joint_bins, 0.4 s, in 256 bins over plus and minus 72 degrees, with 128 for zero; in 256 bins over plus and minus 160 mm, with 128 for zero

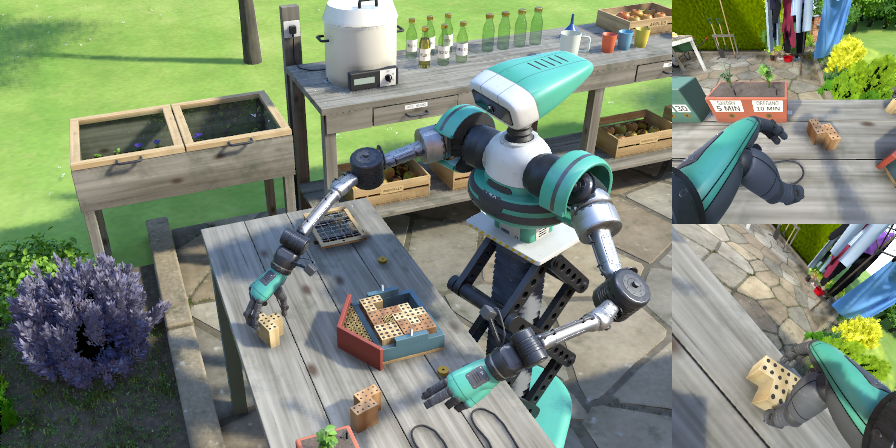R joints 87 20 -100 42 75 -43 32, 728 -189 62, 0 -1 -100, 100 0 0, 74, tips 15 2 125, 24 91 126, 7 91 125, -10 40 66, -21 40 59. L joints 46 56 -28 73 92 -59 7, 605 351 146, 1 -58 -81, -100 -1 0, 73, tips 15 -2 124, 24 -90 125, 6 -91 125, -10 -40 66, -21 -39 60. Torso joints 277. Base. Camera 1414 1174 1263, -48 -71 -52, -82 57 -4

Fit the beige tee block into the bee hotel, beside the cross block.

128 128 128 128 128 128 128 175 128 132 128 128 125 128 127 125 128 128 128 128 128 128 128 128 128 128 128 128 128 128 196 128 128 128 128 128 128 128 128 128 128 128 128 128 128 128 128 128 128 128
